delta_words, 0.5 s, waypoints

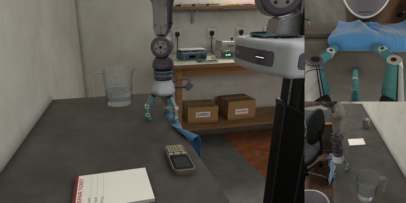R 31 305 790, 1 100 0, -36 0 -93, 81, tips 0 -47 123, 41 23 123, -41 23 123. Camera 318, -1 31 95, 100 2 0

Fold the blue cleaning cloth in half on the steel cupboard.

R left 14 down 3 near 7 ccw 10 tipleft 1 open 1t500501500i501501501m500500500
